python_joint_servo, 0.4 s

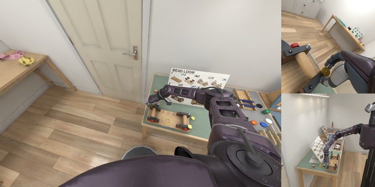R joints 57 43 -96 74 117 -40 -79, 455 -148 86, 0 0 -100, 7 100 0, 31, tips 12 18 105, 20 61 106, 5 61 105, -8 34 56, -18 33 50. Torso joints 837. Base. Head -8 55. Camera 123 -13 747, 57 -8 -82, -14 -99 0
arm.servo_j([1.002, 0.757, -1.677, 1.297, 2.048, -0.691, -1.383])
arm.gripper.move(0.031)
arm.move_thumb(0.012, 0.018, 0.105)
arm.move_index(0.020, 0.061, 0.106)
arm.move_middle(0.005, 0.061, 0.105)
arm.move_ring(-0.008, 0.034, 0.056)
arm.move_little(-0.018, 0.033, 0.050)
torso.move(0.837)
base.move(0.000, 0.000, 0.000)
head.move(-0.141, 0.959)

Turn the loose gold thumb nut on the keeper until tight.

arm.servo_j([1.011, 0.763, -1.693, 1.317, 2.028, -0.664, -1.334])
arm.gripper.move(0.021)
arm.move_thumb(0.012, 0.023, 0.105)
arm.move_index(0.020, 0.055, 0.106)
arm.move_middle(0.005, 0.057, 0.105)
arm.move_little(-0.018, 0.032, 0.049)
head.move(-0.143, 0.958)
